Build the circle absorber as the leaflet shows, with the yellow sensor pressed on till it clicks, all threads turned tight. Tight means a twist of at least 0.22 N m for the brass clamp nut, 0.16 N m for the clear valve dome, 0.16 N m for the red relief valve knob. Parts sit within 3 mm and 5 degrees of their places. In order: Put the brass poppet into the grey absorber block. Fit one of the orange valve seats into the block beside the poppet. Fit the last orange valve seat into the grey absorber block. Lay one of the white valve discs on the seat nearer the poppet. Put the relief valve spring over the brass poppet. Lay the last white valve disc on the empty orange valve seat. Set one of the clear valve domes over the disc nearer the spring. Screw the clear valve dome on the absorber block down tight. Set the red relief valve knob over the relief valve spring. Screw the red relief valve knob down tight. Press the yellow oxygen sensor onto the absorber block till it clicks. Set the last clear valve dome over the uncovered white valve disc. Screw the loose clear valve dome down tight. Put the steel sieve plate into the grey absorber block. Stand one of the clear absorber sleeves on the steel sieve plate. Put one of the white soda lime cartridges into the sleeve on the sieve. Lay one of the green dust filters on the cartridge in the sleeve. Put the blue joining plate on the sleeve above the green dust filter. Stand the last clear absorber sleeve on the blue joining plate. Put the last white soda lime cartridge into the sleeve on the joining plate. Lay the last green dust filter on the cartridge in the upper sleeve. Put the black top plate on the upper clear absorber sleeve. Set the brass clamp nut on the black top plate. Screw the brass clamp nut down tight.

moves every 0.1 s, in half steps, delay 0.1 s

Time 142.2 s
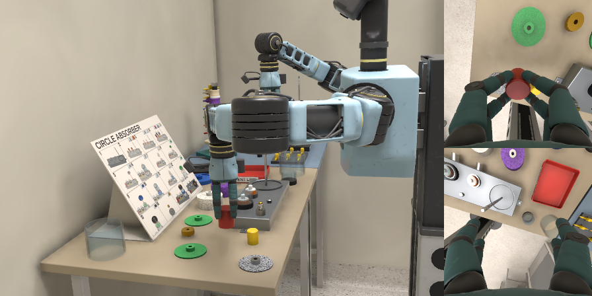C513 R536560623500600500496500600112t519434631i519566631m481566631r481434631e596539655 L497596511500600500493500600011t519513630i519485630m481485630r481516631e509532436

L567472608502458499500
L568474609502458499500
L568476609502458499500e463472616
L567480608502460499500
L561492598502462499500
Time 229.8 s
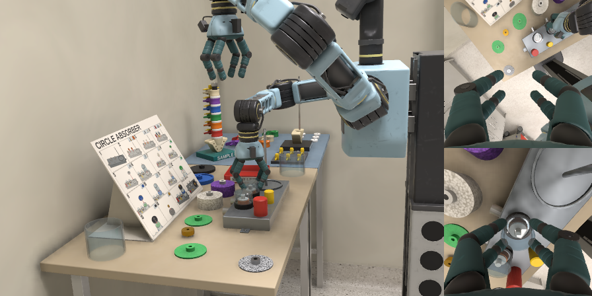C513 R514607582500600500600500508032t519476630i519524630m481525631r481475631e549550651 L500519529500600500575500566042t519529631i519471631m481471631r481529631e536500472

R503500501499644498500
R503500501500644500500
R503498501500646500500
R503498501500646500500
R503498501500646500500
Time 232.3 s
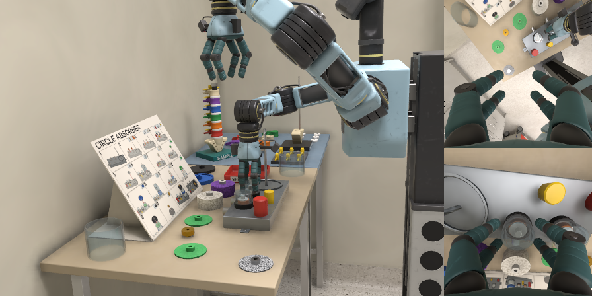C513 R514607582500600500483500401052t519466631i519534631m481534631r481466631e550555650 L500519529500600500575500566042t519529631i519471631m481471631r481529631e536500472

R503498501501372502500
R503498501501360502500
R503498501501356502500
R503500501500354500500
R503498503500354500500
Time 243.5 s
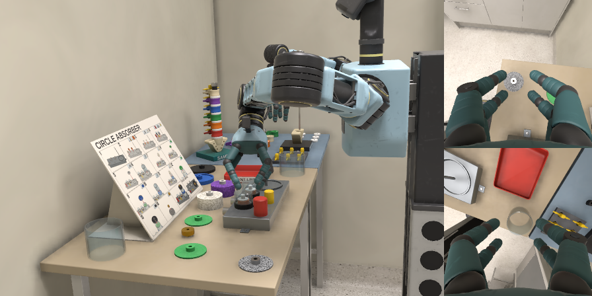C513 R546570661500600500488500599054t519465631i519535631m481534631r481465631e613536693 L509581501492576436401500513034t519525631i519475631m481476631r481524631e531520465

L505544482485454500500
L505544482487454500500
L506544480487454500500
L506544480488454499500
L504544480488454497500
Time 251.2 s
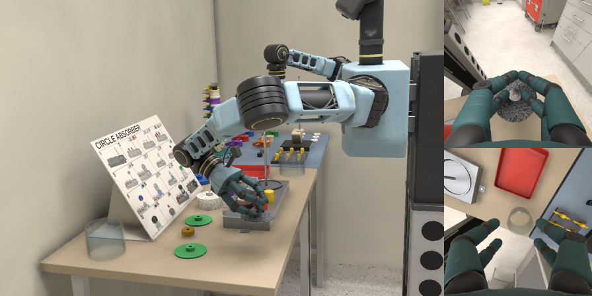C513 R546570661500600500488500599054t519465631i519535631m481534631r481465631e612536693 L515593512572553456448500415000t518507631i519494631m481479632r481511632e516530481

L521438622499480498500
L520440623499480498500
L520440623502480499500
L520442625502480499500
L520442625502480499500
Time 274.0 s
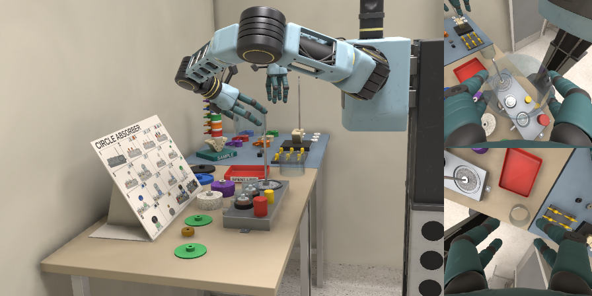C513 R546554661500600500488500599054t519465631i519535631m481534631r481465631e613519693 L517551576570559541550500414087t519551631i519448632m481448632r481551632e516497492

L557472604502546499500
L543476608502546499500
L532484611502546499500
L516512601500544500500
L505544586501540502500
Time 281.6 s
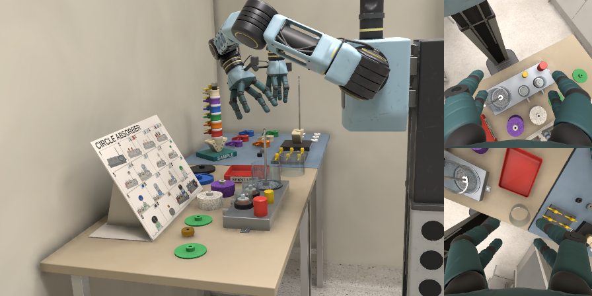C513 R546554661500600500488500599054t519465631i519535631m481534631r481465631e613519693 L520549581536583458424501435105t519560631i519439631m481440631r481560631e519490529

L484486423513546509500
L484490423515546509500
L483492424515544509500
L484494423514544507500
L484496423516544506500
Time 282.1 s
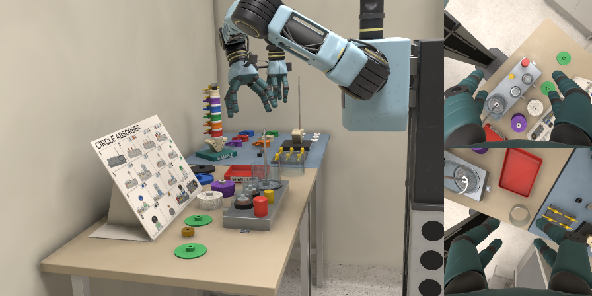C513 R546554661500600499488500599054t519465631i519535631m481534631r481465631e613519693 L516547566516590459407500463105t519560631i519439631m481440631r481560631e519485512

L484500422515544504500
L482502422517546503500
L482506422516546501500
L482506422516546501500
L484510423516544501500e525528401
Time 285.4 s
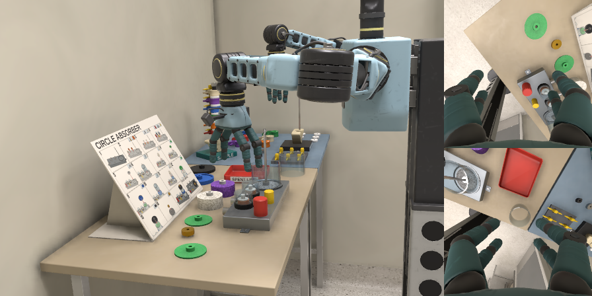C513 R546553661500600500488500599054t519465631i519535631m481534631r481465631e613519693 L502571518501600501434500575105t519560631i519439631m481440631r481560631e542517452

R502516499e498516501 L502516499e498514501
R502534499e500530500 L502534499e498526501
R503546501e500540500 L502546499e498538501
R503546501e500540500 L502546499e501538502
R502546499e500544500 L503546501e498544501
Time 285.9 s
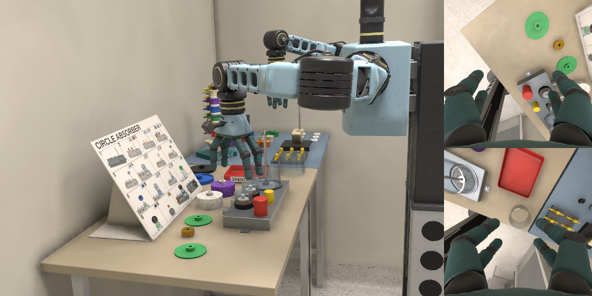C513 R546559661500600500488500599054t519465631i519535631m481534631r481465631e613523693 L502576518501600500434500575105t519560631i519439631m481440631r481560631e542520453

R502544499e497548499 L503544501e498546501
R502546499e497550499 L503546501e498548501
R502546499e497550499 L502546499e498550501
R502538499e496548500 L502538499e500548500
Le500532500
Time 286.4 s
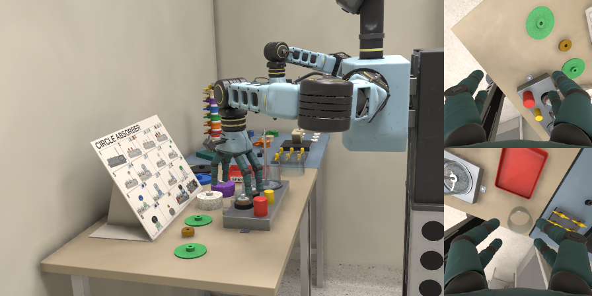C513 R546570661500600500488500599054t519465631i519535631m481534631r481465631e613535693 L502587518501600500434500575105t519560631i519439631m481440631r481560631e542532453

L502508499
hold
hold
R489502481499494507500t499507500i500495500m500495500r500505500
R471502461497488512500t499510500
R447500434497480521500t500505500m500495500r500505500
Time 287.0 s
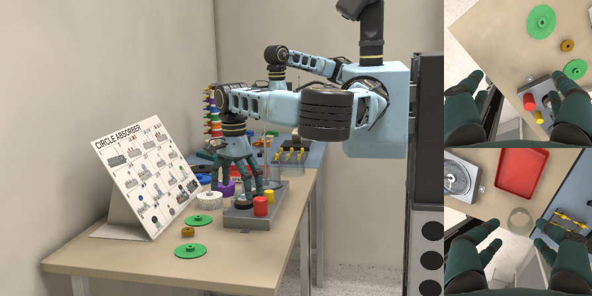C513 R545571659498600499486500599049t519468631i519533631m481533631r481467631e611537693 L502588518500600500434500575105t519560631i519439631m481440631r481560631e542534453

R430500416494474529500t500504500i500495500m500495500r500505500
R420500403491472533500t500502500i500496500m500495500r500505500
R417500397488470536500i500496500r500505500
R417500397487468535500r500503500
R415502398485468535500t500506499i500491498m500491498r500509498e435500484
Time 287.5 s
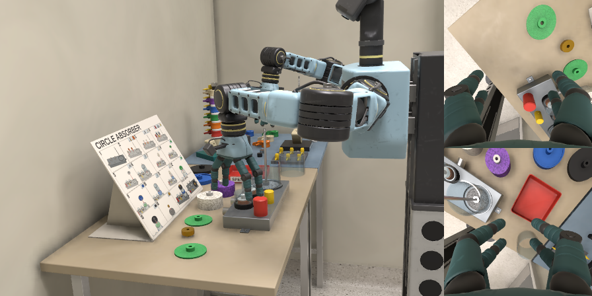C513 R529571642479598493468500595037t518474631i519527631m481527631r481473631e597537691 L502588518501600500434500575105t519560631i519439631m481440631r481560631e542534453

R415504398483468534500t500502500i500497500m500496499r500504499e436504481
R415506398481470535500t500507499i500490498m500489497r500511497
R415512398481468535500t500498501i500502501m500503501r500497501
R416516400480468533500t500497501i500503501
R417526402478468532500
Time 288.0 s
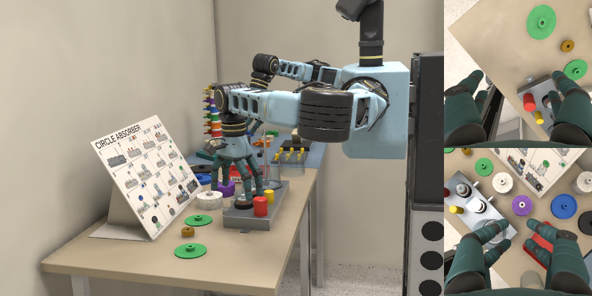C513 R510573620461589476448500585026t518478631i519521630m481520630r481480630e583539687 L502588518500600500434500575105t519560631i519439631m481440631r481560631e542534453

R418534404477470531500
R420546407475470531500
R422558413474470530500
R428574421471470529500
R437586430472470526500
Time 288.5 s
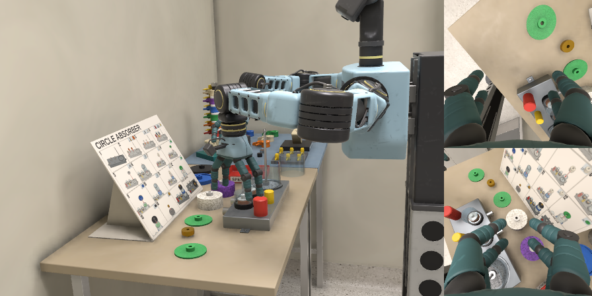C513 R493581600452574453430501571034t518475631i519525631m481524631r481475631e572550680 L502588518500600500434500575105t519560631i519439631m481440631r481560631e542534453

R450592444474472525500
R461588459477476522500
R476576476482482517500
R486560489486488513500
R497538497491494509500
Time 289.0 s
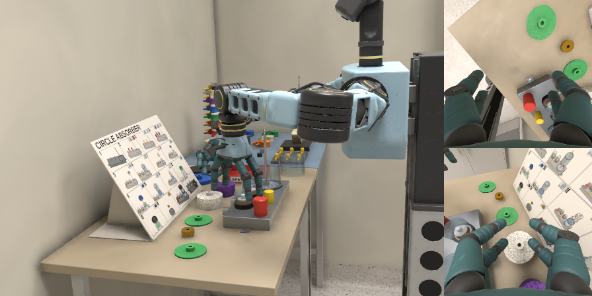C513 R483597590453559434419500558034t518475631i519525631m481525631r481475631e569562674 L502588518500600501434500575105t519560631i519439631m481440631r481560631e542534453

R500520500
hold
hold
R503498501500500500500
hold
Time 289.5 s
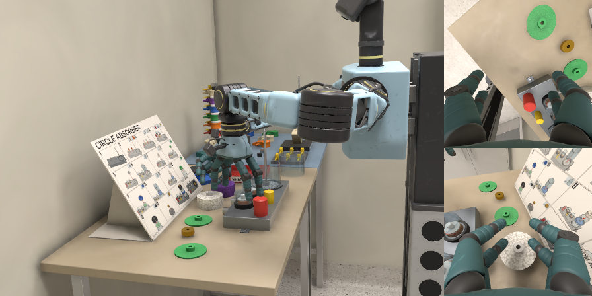C513 R483602589453555430417500556034t518475631i519525631m481525631r481475631e570566673 L502588518501600501434500575105t519560631i519439631m481440631r481560631e542534453

R502504499
R502514499
R502526499
R502536499
R502536499
R503532501
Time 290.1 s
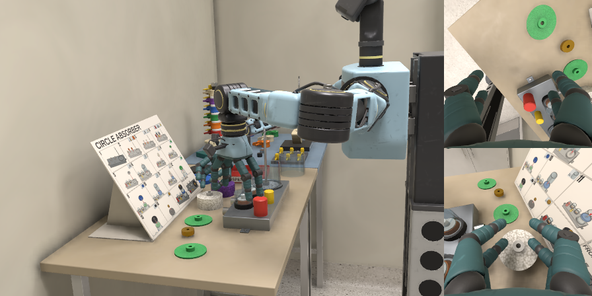C513 R482606589453555430417500556034t518475631i519525631m481525631r481475631e570568672 L502588518501600501434500575105t519560631i519439631m481440631r481560631e542534453

R503522501
hold
hold
hold
Rt500505500i500495500m500495500r500505500
hold
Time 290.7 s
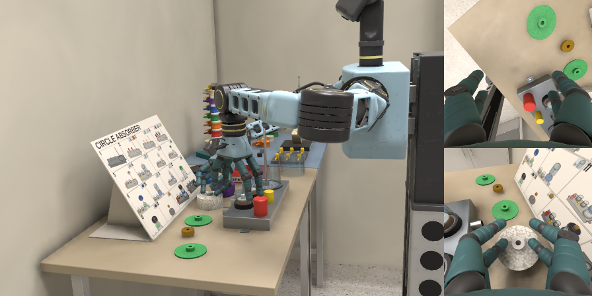C513 R482610589453555430417500556034t518475631i519525631m481525631r481475631e570570671 L502588518500600501434500575105t519560631i519439631m481440631r481560631e542534453

Rt500506500m500495500
Rt500506500i500495500m500495500r500505500
Rt500506500i500495500m500495500r500505500
R503500501500500500500t500506500m500495500r500505500
Rt500506500i500495500m500499500r500506500
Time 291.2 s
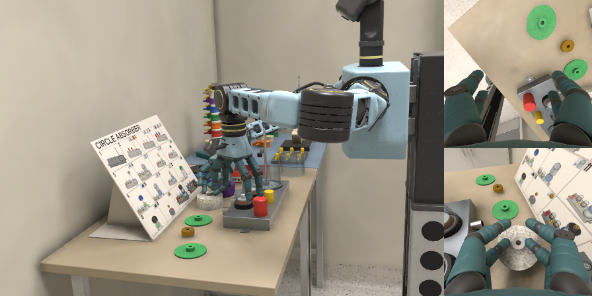C513 R482610589453555430417500556017t518484631i519517631m481518631r481480631e570570671 L502588518501600501434500575105t519560631i519439631m481440631r481560631e542534453

Rt500506500i500495500r500506500
R502500499t500506500r500506500
Rt500506499i500495500m500500499r500501499
Rt500506499i500495500r500500499
Rt500504500
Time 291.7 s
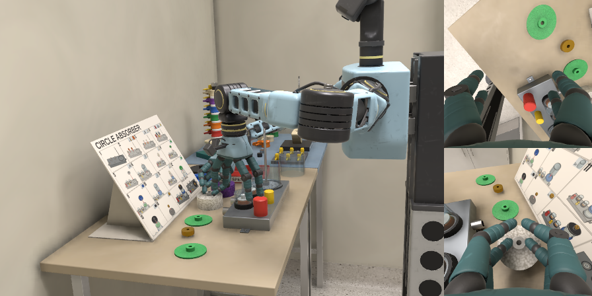C513 R483610589454555430417500556002t518493631i519511631m481519631r481484632e570570671 L502588518500600501434500575105t519560631i519439631m481440631r481560631e542534453

Ri500495500m500499500
R503500501i500495500m500500501
Ri500498500m500499500r500501500
Rt500504498i500495497m500495498r500505498
Rm500495498
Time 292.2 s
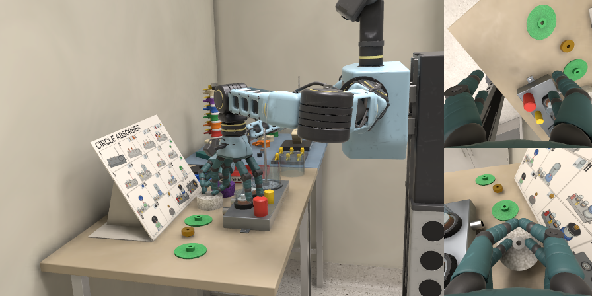C513 R482610589453555430417500556000t518495632i519508632m481519631r481483631e570570671 L502588518501600501434500575105t519560631i519439631m481440631r481560631e542534453

R503498501t500505498i500494497m500494498r500506498
R503494501m500495499
R503490501
R502484499r500505499
R502476499t500503499i500495498e495484503
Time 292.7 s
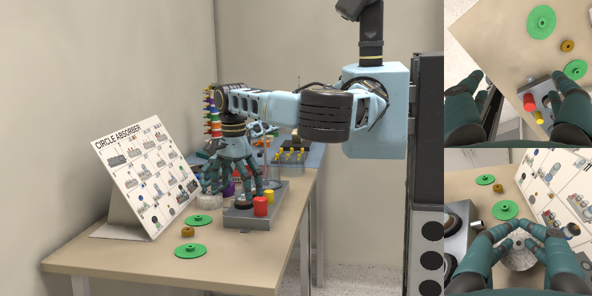C513 R482609589454555430417500556000t518496631i519509631m481518631r481484630e570569671 L502588518501600501434500575105t519560631i519439631m481440631r481560631e542534453

R503472501
R503472501
R503474501
R503480501
R503484501
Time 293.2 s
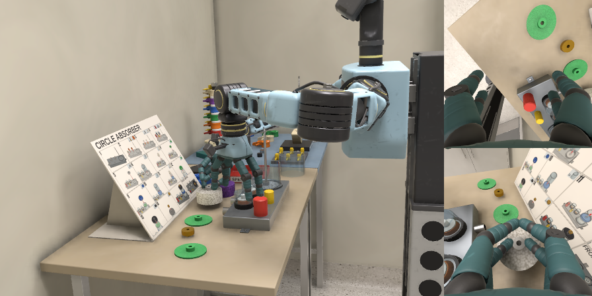C513 R482604589453555430417500556000t518496631i519509631m481518631r481484631e570566672 L502588518501600501434500575105t519560631i519439631m481440631r481560631e542534452

Rt500502499i500496498
hold
hold
Rt500502498
hold
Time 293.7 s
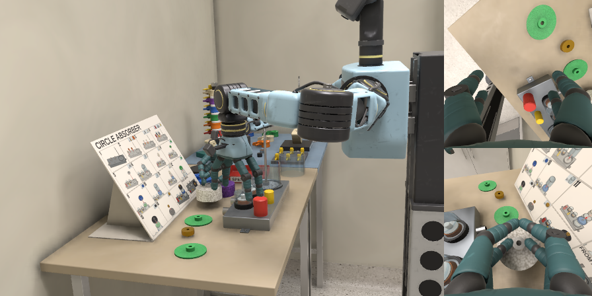C513 R482603589453555430417500556000t518496631i519509631m481518631r481484631e570566672 L502588518501600501434500575105t519560631i519439631m481440631r481560631e542534452

hold
R508474503500498500500
R513448505500496500500
R527414510500494500500
R539392513500492500500
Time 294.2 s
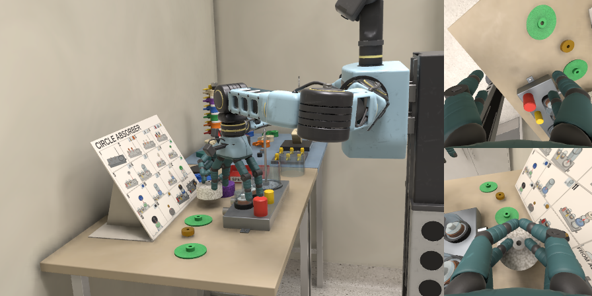C513 R483600589454555430416500555000t518496630i519508631m481518631r481484631e570564673 L502588518501600501434500575105t519560631i519439631m481440631r481560631e542534452

R550378519500492500500
R558376520500492500500
R563376522500492500500
R566378523500490500500t500502499
R571382525500490500500
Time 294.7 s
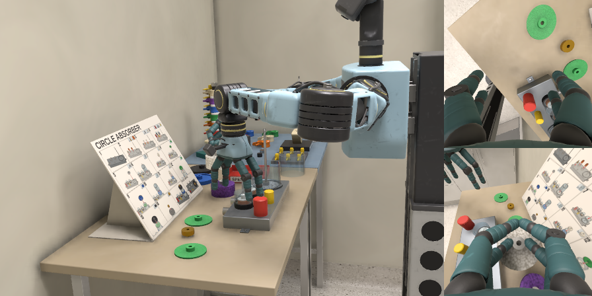C513 R494574593458555428414500551000t518496630i519508631m481518631r481485631e576553682 L502588518501600501434500575105t519560631i519439631m481440631r481560631e542534452

R574386527500490500500i500497498e541454532
R581392528500490500500e548454533
R589398531499490498500
R600414535499490498500
R608432538500490500500
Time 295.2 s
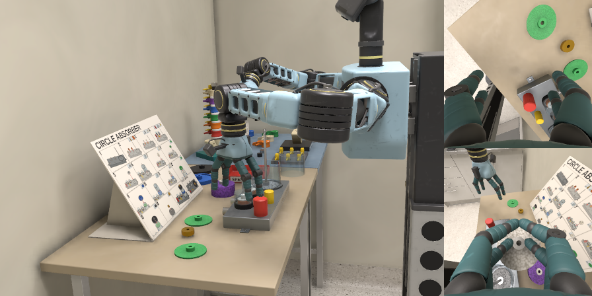C513 R510552599462555425411500545000t518496630i519509630m481518631r481485631e587544688 L502588518501600501434500575105t519560631i519439631m481440631r481560631e542535453

R605468537500490500500
R591500531
R563528522499494498500
R534538511
R513530505
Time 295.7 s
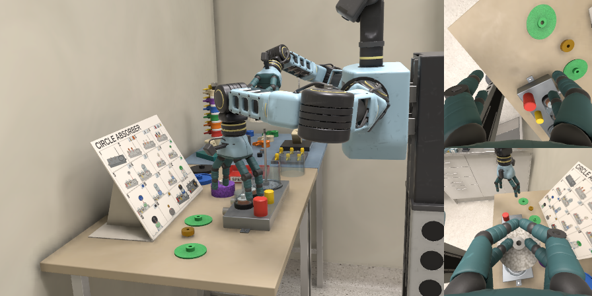C513 R527547605465554424409500541000t518496630i519509630m481518631r481485631e602543692 L502588518501600501434500575105t519560631i519439631m481440631r481560631e542535453

hold
hold
R504500500
hold
hold
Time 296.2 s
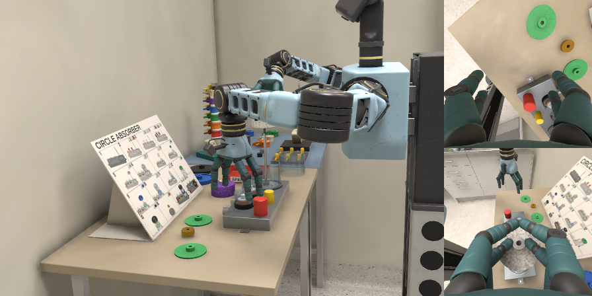C513 R528551605466555423408500540000t518496630i519509630m481518631r481485631e605544693 L502588518501600501434500575105t519560631i519439631m481440631r481560631e542535453

hold
hold
hold
hold
hold
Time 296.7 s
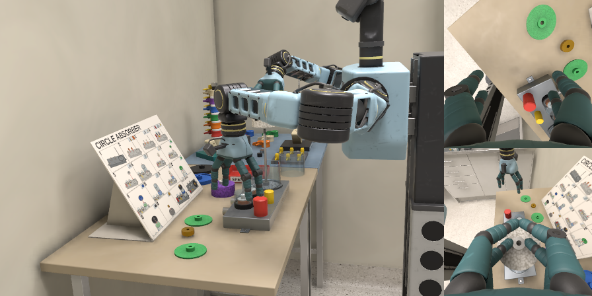C513 R529551605466555423408500540000t518496630i519509630m481518631r481485631e605544693 L502588518501600501434500575105t519560631i519439631m481440631r481560631e542535453

hold
hold
hold
hold
R502500499
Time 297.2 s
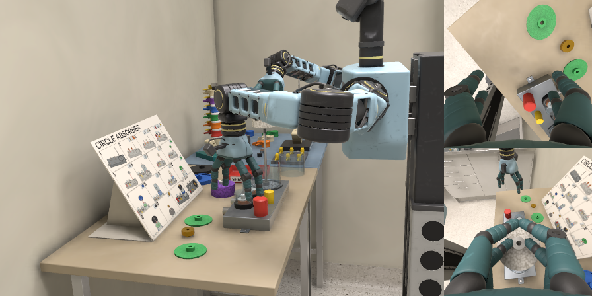C513 R529551605466555423408500540000t518496630i519509630m481518631r481485631e605544693 L502588518501600501434500575105t519560631i519439631m481440631r481560631e542535453

R504502498501500502500
R504506498
R504508498
R502510499
R502510499
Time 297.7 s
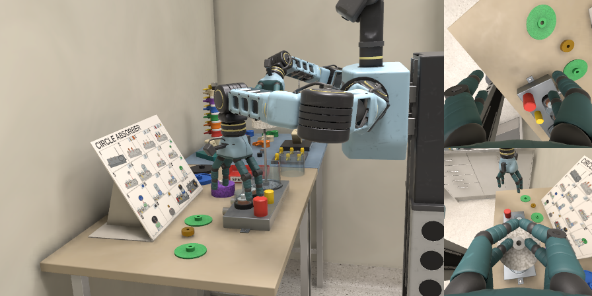C513 R529553605466555423408500540000t518496630i519509630m481518631r481485631e605544693 L502588518501600501434500575105t519560631i519439631m481440631r481560631e542535453

R502510499
R502510499
R503512501
R503512501
R503512501
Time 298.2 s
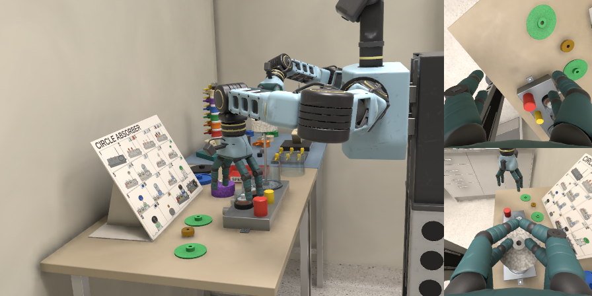C513 R528555605466555423408500540000t518496630i519509630m481518631r481485631e606545693 L502588518501600501434500575105t519560631i519439631m481440631r481560631e542535453

R503512501
R502512499
R502510499
hold
hold
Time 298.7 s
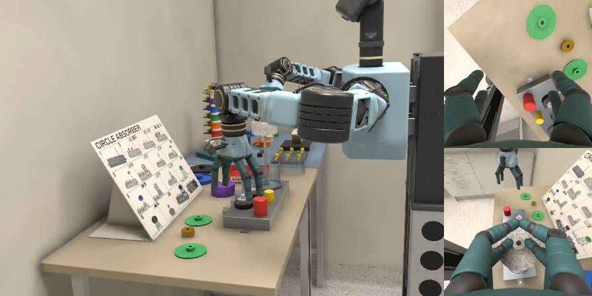C513 R528558605466555423408500540000t518496630i519509630m481518631r481485631e606546693 L502588518501600501434500575105t519560631i519439631m481440631r481560631e542535453

R504500500
hold
hold
hold
R502514499
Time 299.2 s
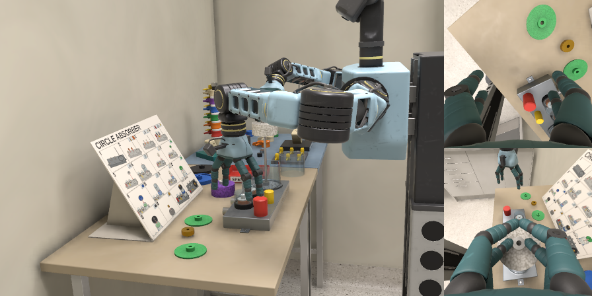C513 R529558605466555423408500540000t518496630i519509630m481518631r481485631e606546693 L502588518501600501434500575105t519560631i519439631m481440631r481560631e542535453

R502528499
R503550501
R503562501
R503572501
R503574501
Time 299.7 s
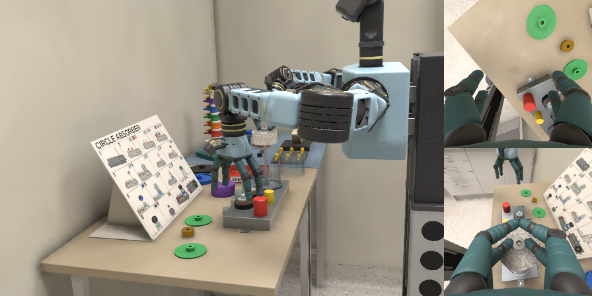C513 R528568605466554423408500540000t518496630i519509630m481518631r481485631e608548693 L502588518501600501434500575105t519560631i519439631m481440631r481560631e542535453

R503576501
R504576500e503512497
R504576500
R503574501
R503570501
